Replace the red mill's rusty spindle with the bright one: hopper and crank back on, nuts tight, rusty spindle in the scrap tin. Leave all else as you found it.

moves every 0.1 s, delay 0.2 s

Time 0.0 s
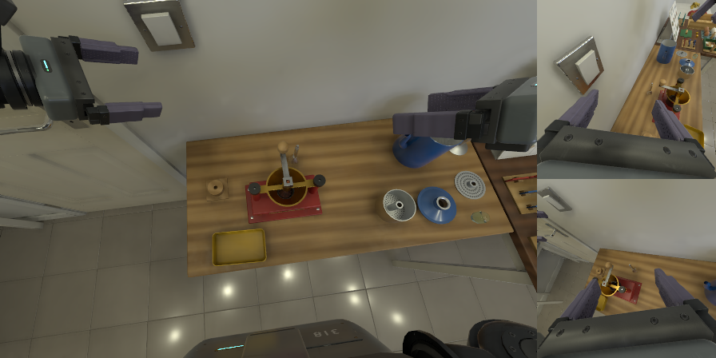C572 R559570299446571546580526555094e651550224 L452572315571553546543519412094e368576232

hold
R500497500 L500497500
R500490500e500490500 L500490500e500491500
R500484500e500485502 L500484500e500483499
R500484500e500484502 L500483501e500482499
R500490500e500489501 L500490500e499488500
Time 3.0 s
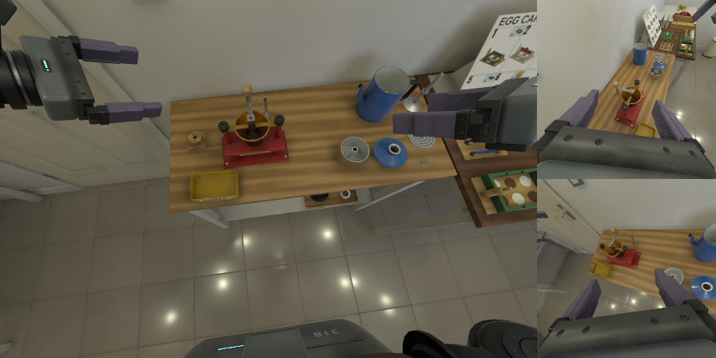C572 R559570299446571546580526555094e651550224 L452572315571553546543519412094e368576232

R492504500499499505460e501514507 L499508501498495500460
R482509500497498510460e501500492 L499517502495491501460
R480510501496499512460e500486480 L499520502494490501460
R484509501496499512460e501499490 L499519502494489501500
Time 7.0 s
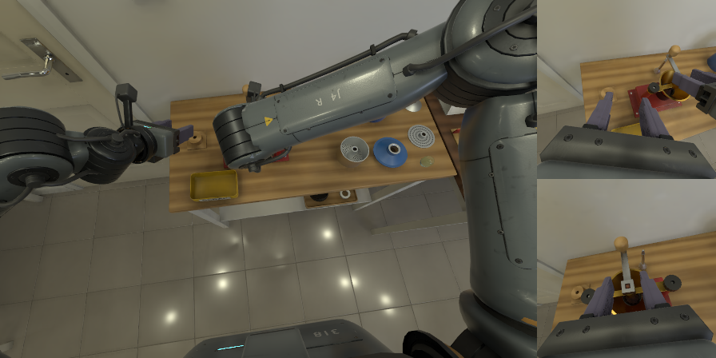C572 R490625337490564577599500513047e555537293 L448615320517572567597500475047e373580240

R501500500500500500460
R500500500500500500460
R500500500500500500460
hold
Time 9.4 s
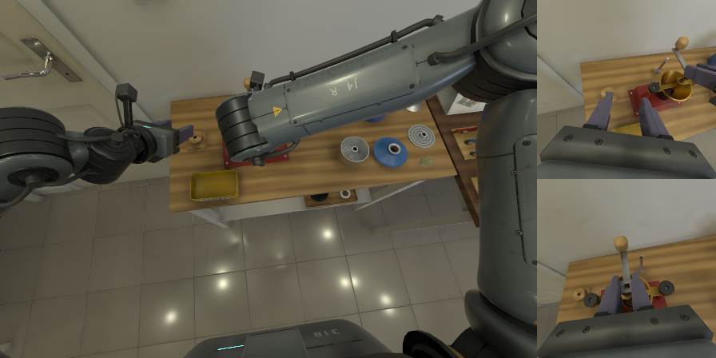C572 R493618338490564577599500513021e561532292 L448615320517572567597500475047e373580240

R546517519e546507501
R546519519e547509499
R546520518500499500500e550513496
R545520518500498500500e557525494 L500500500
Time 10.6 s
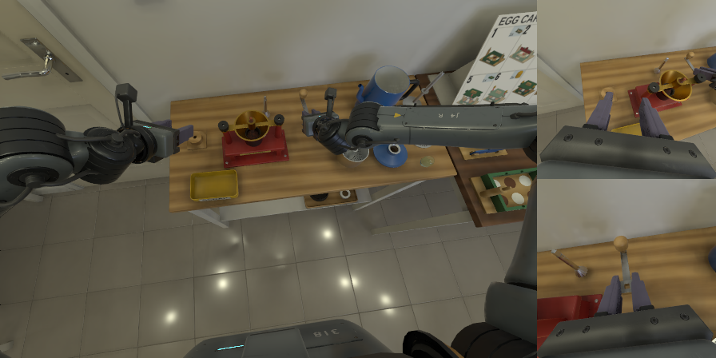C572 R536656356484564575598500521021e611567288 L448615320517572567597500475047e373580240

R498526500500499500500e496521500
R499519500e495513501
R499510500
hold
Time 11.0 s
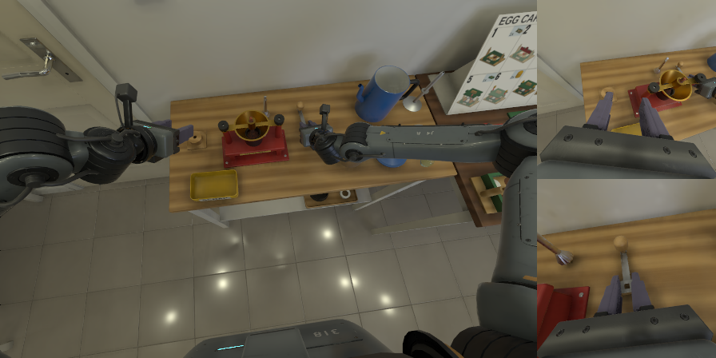C572 R536669356483564575598500522021e609576288 L448615320517572567597500475047e373580240

hold
hold
R499501499499500500526
hold
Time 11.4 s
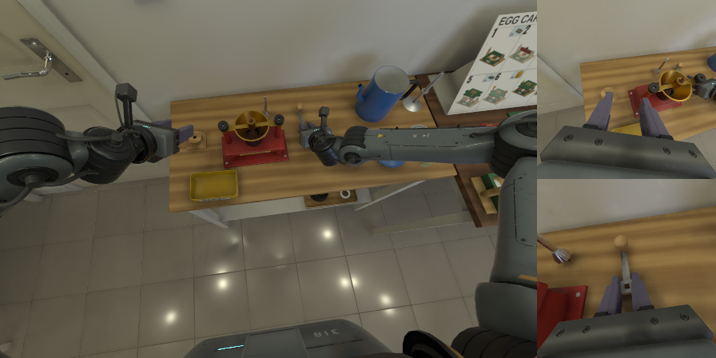C572 R535669356483563576598500522021e609577288 L448615320517572568597500475047e373580240

hold
hold
hold
hold
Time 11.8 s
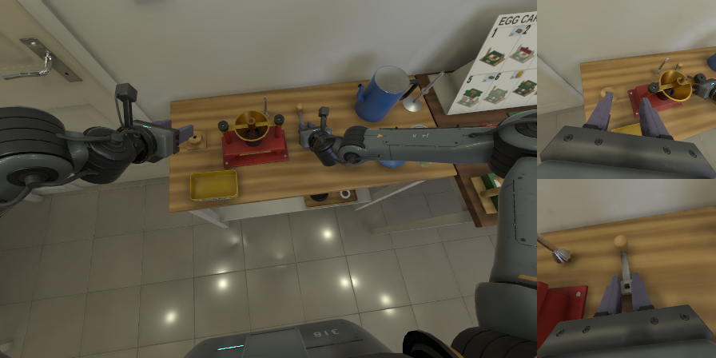C572 R535669356483563575598500522027e609577288 L448615320517572567597500475047e373580240

hold
hold
R500489500 L508497493498506506500e503491510
R501469499499501501500 L520492480494518517500e513470527
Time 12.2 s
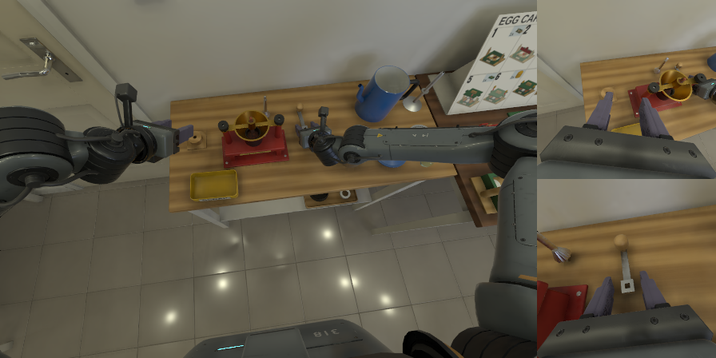C572 R535669356483564575598500522047e609577288 L448615320517572567597500475047e373580240

R501456498495506506500 L528489475491526524500
R501455498488516515500 L528491478490530525500
R501459496482523520500 L524497487489533525500e527440527
R501464495480527521500 L520503502488535523500e532442523
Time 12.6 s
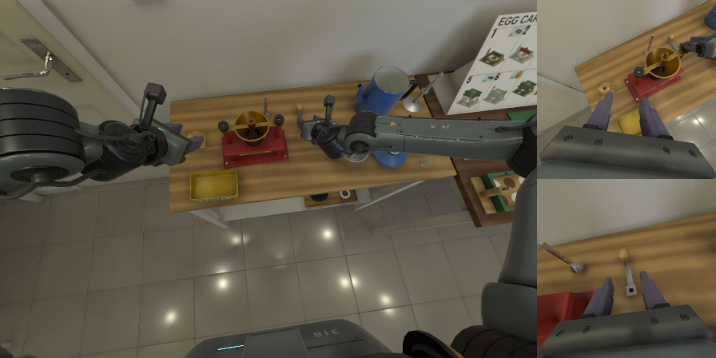C572 R535653355484568571599513510047e614571285 L459612311515584553578523442047e381563253

R502468496481529520500 L516508515488535520500e534450519
R502469497481530518500 L512511520488536517500e537458517
R500471495481531517500 L508512522487537515500e541462516
R499473495481532515500e483482509 L506512524486538513500e545474518
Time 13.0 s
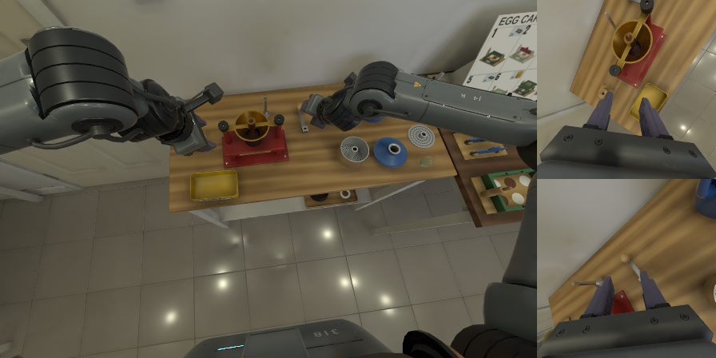C572 R536636353488584553581539456047e612565287 L467615317508596527519525405047e396540262

R496475494482533513500e478472510 L507513527486539511500e552483521
R491475492482534511500e473462509 L510516532486539508500e561492524
R485479489483535510500e468459508 L508513529489531505500e555500520
R479485487484536508500e462462507 L504506515495515502500
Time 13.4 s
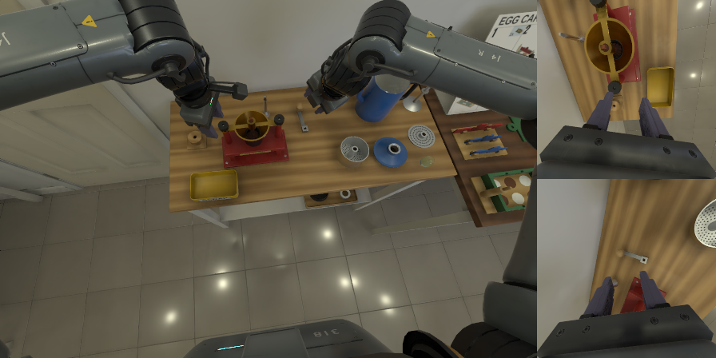C572 R534627350492593536546535418047e603554291 L470621328502600505466505406047e420532272

R473492485484536506500e457467506 L500501503
R469497484484536504500e452473505 L498501500500500500500
R466500483485536502500e449477502
R461500482486535500500e446481500
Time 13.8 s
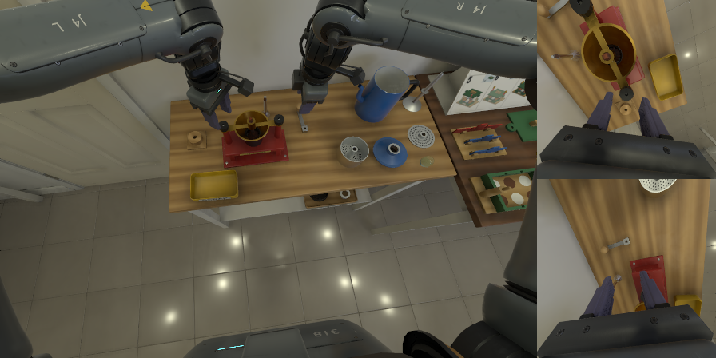C572 R521622343498599512484512402047e585539293 L471622332500600500454500411047e427532274

R466500484489528499500e456491500
R482500492495514500500e480498500
hold
hold
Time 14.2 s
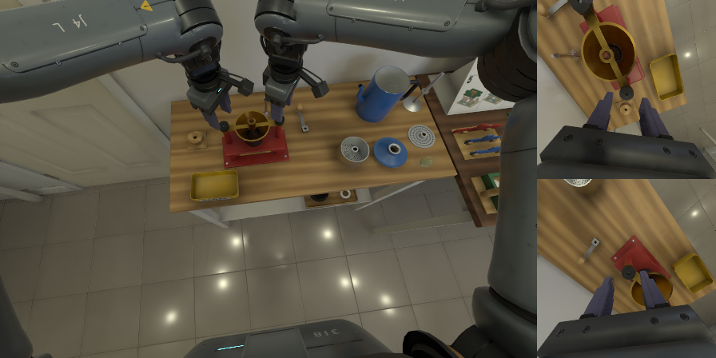C572 R510622337500600500454500411047e567534293 L470623332500600500454500411047e427533274

hold
R500507500 L499507500
R500515499 L500514499
R500518499 L500517499
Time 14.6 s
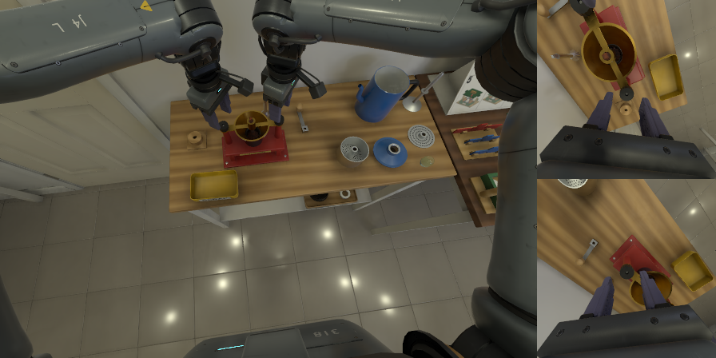C572 R510623337500600500454500411047e568535293 L471624332500600500454500411047e427533274

R500517500 L500516500
R500516501 L500516501
R500515500 L500515500
R500509499 L500510500
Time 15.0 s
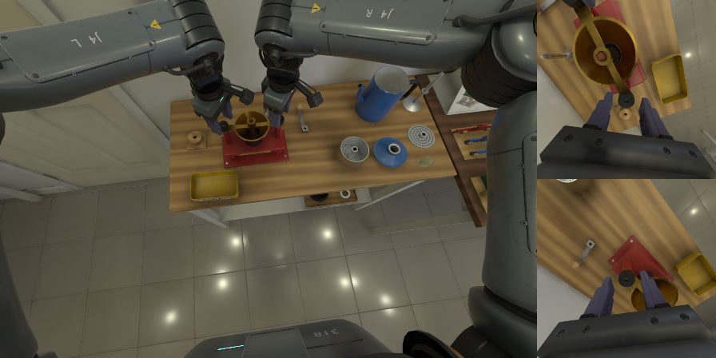C572 R510632337500600500454500411047e567539295 L470632332500600500454500411047e427537276

R500503500
hold
R500500500500500500460 L500499500500500500460
R500500499500500500460 L500499499500500500460
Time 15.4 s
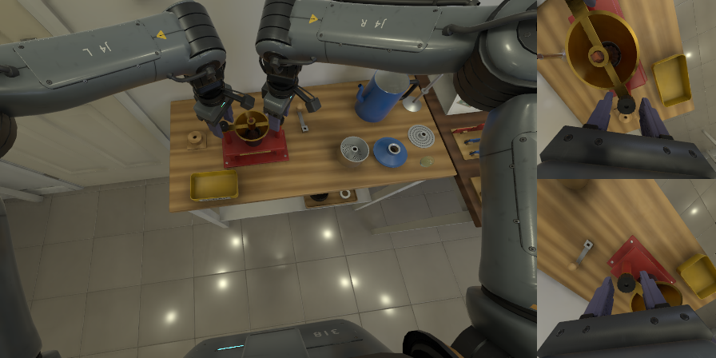C572 R510633337500600500454500411047e567541296 L470634332500600500454500411047e427539277

R501500500500500500460 L500500500500500500460
hold
R500500500500500500460 L500500500
R500500500500500500470 L500500500500500500467
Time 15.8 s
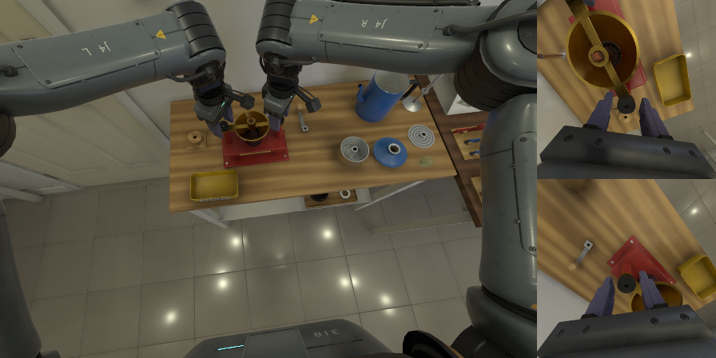C572 R510634337500600500454500411030e568541296 L470634332500600500454500411033e427539277

R500500500
hold
hold
hold
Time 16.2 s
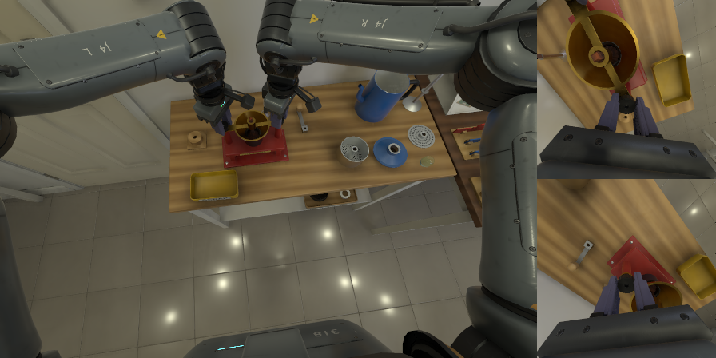C572 R510634337500600500454500411028e568541296 L470634332500600500454500411028e427539277

hold
hold
R500500500500477500500 L500500500500478500500
R500500500500455500500e494488496 L500500500500455500500
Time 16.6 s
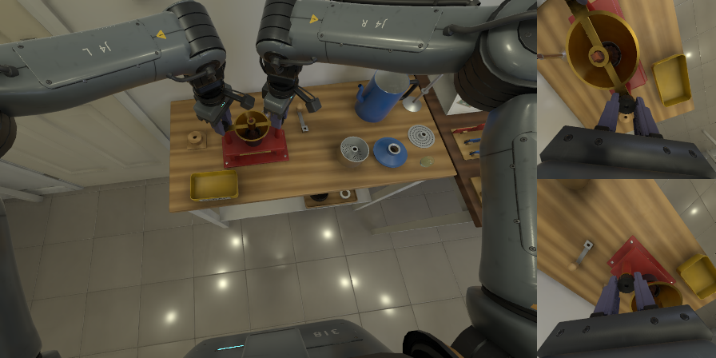C572 R510634337500600500458500409028e568541296 L470634332500600500458500409028e427539277

R500500500500449500500 L500500500500448500500
R500500500500448500500 L500499500500448500500e498504501
R500500500500448500500 L500499500500448500500e500499500
R500500500500448500500e497496498 L500499500500448500500e501499500
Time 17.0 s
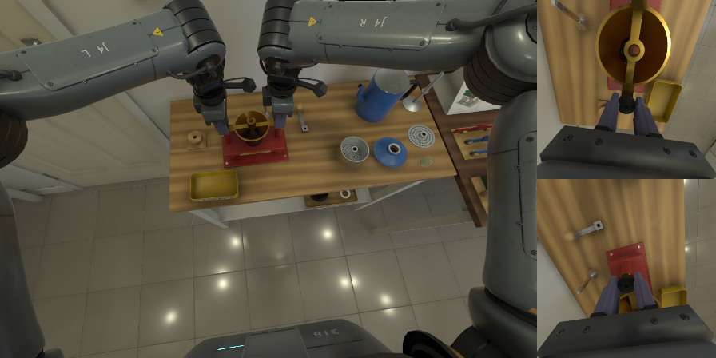C572 R510633337500600500525500403028e565535294 L470634332500600500526500403028e425543277

R500500500500447500500e500501500 L500499500500448500500e500501500
R500500500500447500500e500501500 L500499500500448500500e500500500
R500500500500448500500e500500500 L500499500500447500500e501498500
R500500500500448500500e500500500 L500499500500447500500e501500500
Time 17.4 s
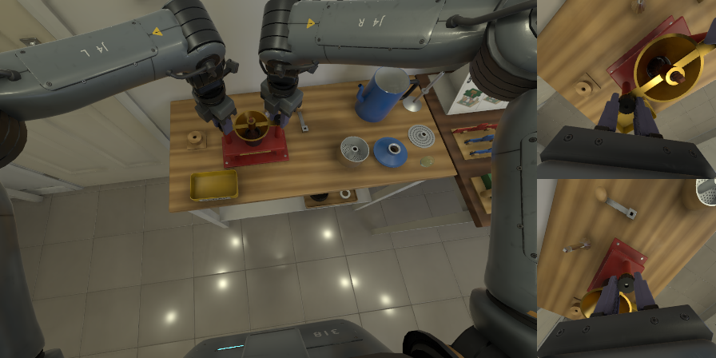C572 R510633337500600500588500452028e564534293 L470633332500600500587500451028e425542277

R500500500500448500500e501500500 L500499500500448500500e501499500
R500500500500448500500e500498499 L500499500500448500500e501499500
R500500500500447500500e501499500 L500499500500447500500e501499500
R500500500500447500500e502501501 L500499500500448500500e500501500
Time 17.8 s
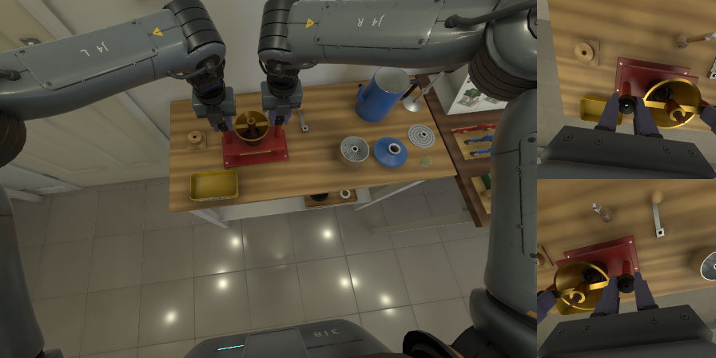C572 R510633337500600500596500529028e564534293 L470633332500600500596500529028e425542277

R500500500500448500500 L500499500500448500500e500500500
R501500500500448500500e501498499 L500499500500447500500e501498500
R501500500500447500500e504503501 L500499500500447500500e500500500
R501500500500448500500 L500499500500448500500e500498499
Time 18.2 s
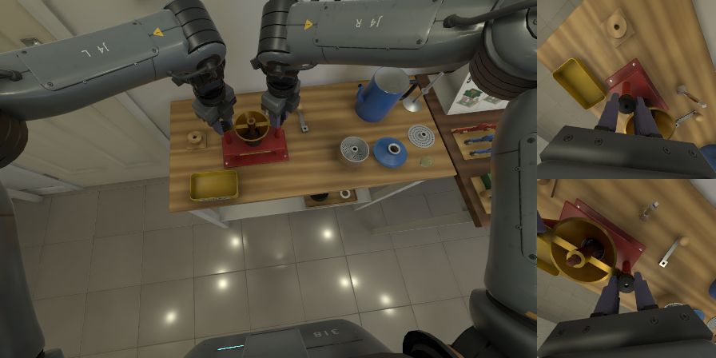C572 R510633337500600500545500589028e564534293 L470634332500600500545500589028e425542277

R501500500500448500500e500500500 L500499500500448499500
R501500500500447500500e504503501 L500499500500448499500e499500500
R501500500500448500500 L500499500500447500500e501499500
R501500500500448500500e497492497 L500499500500447500500e501498499
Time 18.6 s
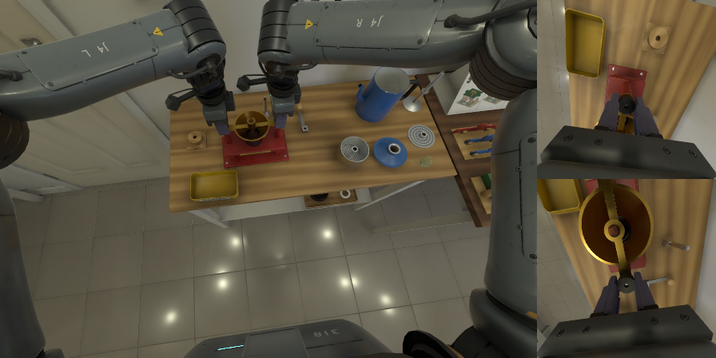C572 R510633337500600500457500590028e564534293 L470633332500600500458500591028e425542277

R501499500500448500500 L500499500500448500500e500497499
R501499500500451500500 L500499500500452500500e500500500
R501499501500470500500 L500499500500470500500
R500499501500490500500 L500499500500489500500
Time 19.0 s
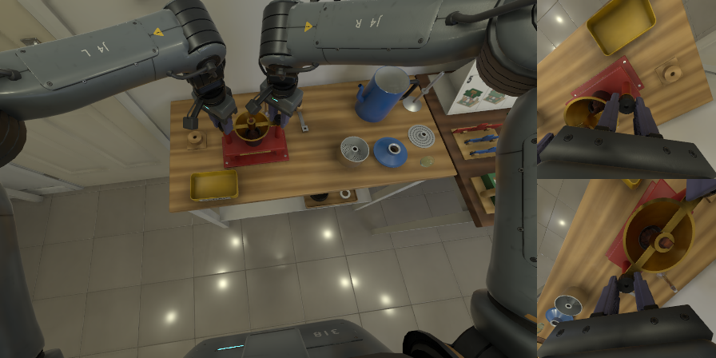C572 R510633337500600500408500538028e562530291 L470633332500600500408500539028e425542277

hold
hold
hold
hold
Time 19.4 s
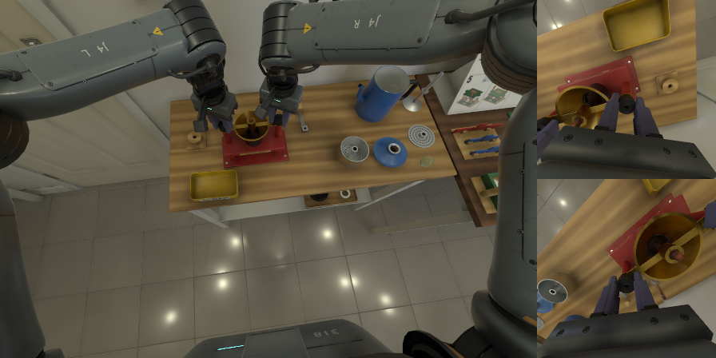C572 R510633337500600500406500535028e561529291 L470633332500600500406500534028e425543277

R501500501500500500510 L500499500500501500510
hold
hold
hold
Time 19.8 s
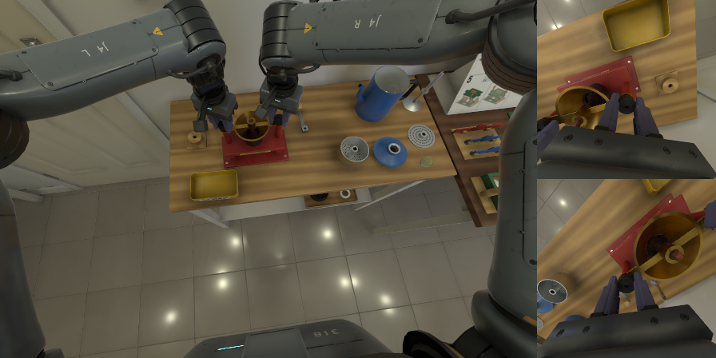C572 R510633337500600500406500535028e561529291 L470633332500600500406500535028e425543277

hold
R500500500
R499500499500512500500 L500500500500512500500
R499500499500534500500 L500500500500533500500e504490498
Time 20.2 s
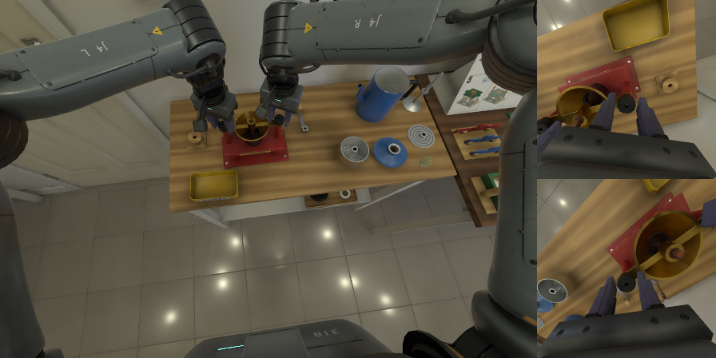C572 R510633337500600500406500535038e561529291 L470633332500600500406500535038e425543277

R500500500500548500500 L500500500500548500500
R500500500500552500500 L500500500500553500500
R500500500500553500500 L500501500500553500500e508487497
R500500500500553500500 L500500500500553500500
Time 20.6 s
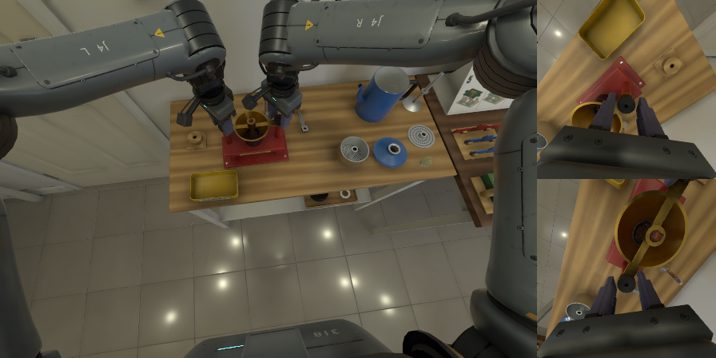C572 R510633337500600500446500584038e564534293 L470633332500600500446500584038e427538276

R500500500500553500500 L500499500500553500500
R500500500500553500500 L500500500500553500500e503495499
R500500500500553500500 L500500500500553500500e500500500
R500500500500552500500 L500500500500552500500e500500500
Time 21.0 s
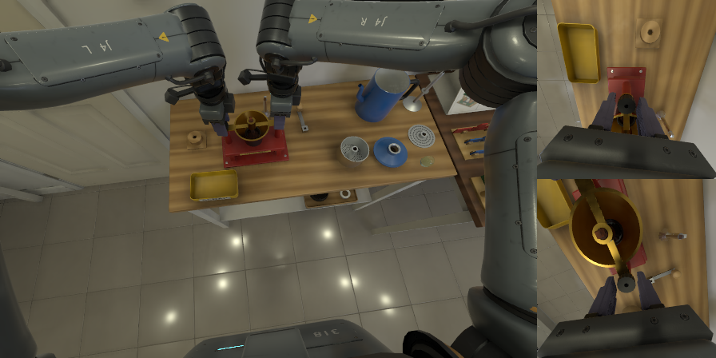C572 R510633337500600500525500597038e567540295 L470633332500600500525500597038e430534275

R500500500500553500500e501503501 L500500500500552500500e500499500
R500500500500553500500e499497499 L500500500500553500500e499500500
R500500500500553500500e499499500 L500500500500553500500e500500500
R500500500500553500500e499499500 L500500500500553500500e500499499
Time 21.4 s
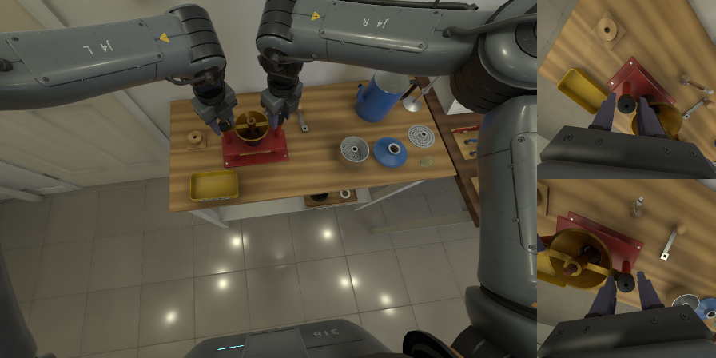C572 R510633337500600500592500539038e568542296 L470633332500600500592500539038e430534275

R500500500500553500500 L500500500500553500500e499501500
R500500500500552500500e499501500 L500500500500553500500e498502500
R500500500500553500500e499499500 L500500500500553500500
R499500500500553500500e499498500 L500500500500553500500e500498499
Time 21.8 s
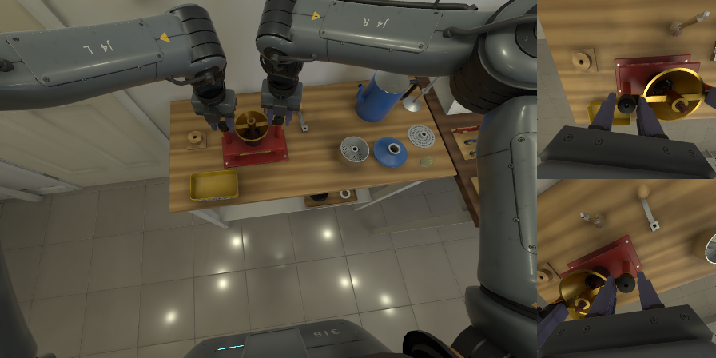C572 R510633337500600500595500470038e568542296 L470633332500600500595500469038e429534275

R500500500500553500500e499499500 L501500500500553500500e497504501
R500500500500553500500e499500500 L500500500500553500500
R500500500500553500500e499498499 L500500500500553500500e500498499
R500500500500553500500 L500500500500553500500e497504501
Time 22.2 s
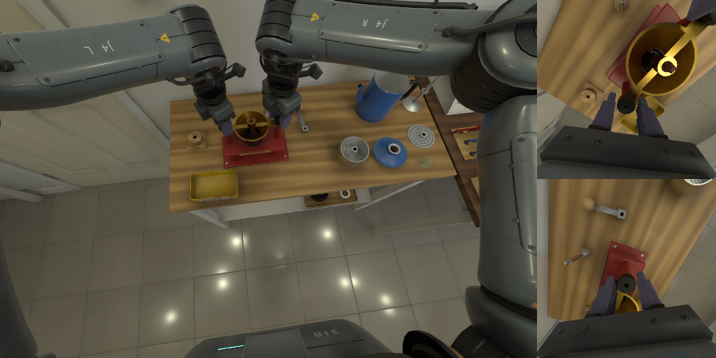C572 R510633337500600500543500410038e568542296 L470633332500600500543500410038e430533275

R500500500500553500500e500501500 L499500500500553500500e498503501
R500500500500553500500e500500500 L500500500500553500500e500499500
R500499500500553500500e500497499 L500500500500553500500
R500500500500553500500e499500500 L500500500500553500500
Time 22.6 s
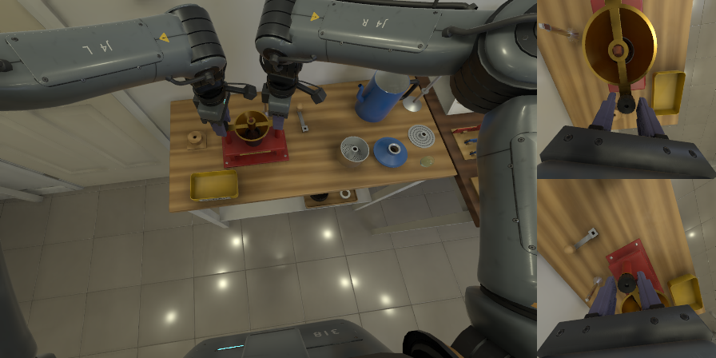C572 R510633337500600500464500407038e568542296 L470633332500600500464500407038e429534275

R500500500500541500500e499498499 L500500500500541500500
R500500500500519501500 L500500500500519500500
hold
hold
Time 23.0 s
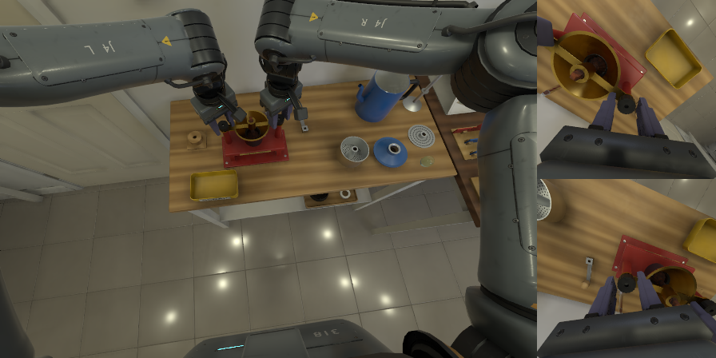C572 R510633337500600500419500442038e568541296 L470633332500600500419500442038e432530274

R500500500500500500462 L500500500500500500462
hold
hold
hold
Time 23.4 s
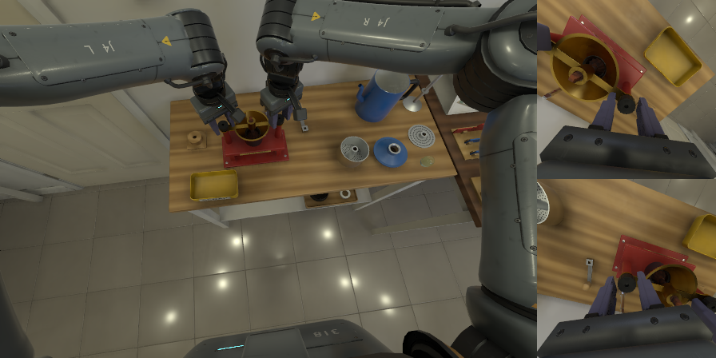C572 R510633337500600500418500442038e568541296 L470633332500600500418500442038e432530274

hold
hold
R500500500500488499500 L500499500500487500500
R500500500500466499500 L500499500500466500500
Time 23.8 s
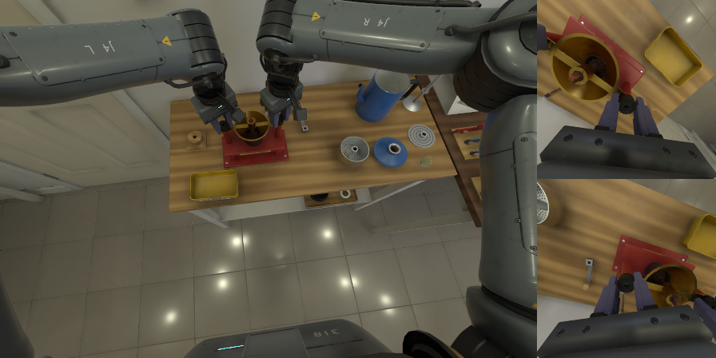C572 R510633337499600500420500440027e568541296 L470633332500600500420500440028e432530274

R500500500500451500500e494486496 L500499500500452500500
R500500500500447500500 L500499500500447500500
R500500500500447500500 L500499500500447500500
R500500500500447500500 L500499500500447500500
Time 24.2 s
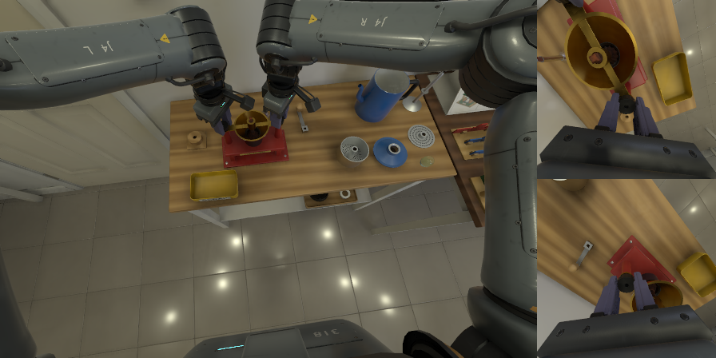C572 R510633337500600500480500402027e566537294 L470633332500600500480500402028e429535276

R500500500500447500500 L500499500500447499500
R500500500500447500500e499498499 L500499500500447499500
R500500500500447500500 L500499500500447500500
R500500500500447500500e500499500 L500499500500447500500e498505500
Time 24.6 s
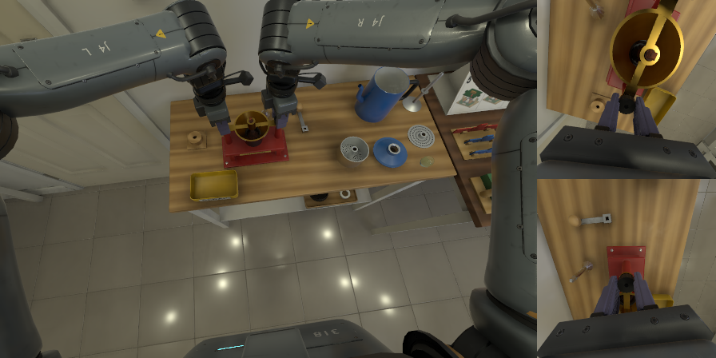C572 R510633337500600500558500418027e564534293 L470633332500600500558500418028e426541277

R500500500501447500500e502503501 L500499500500447500500e500500500
R500500500500447500500e502502501 L500499500500447500500e500498499
R500500500500447500500e501499500 L500499500500447500500e501498499
R500500500500447500500e501500500 L500499500500447500500e500499500
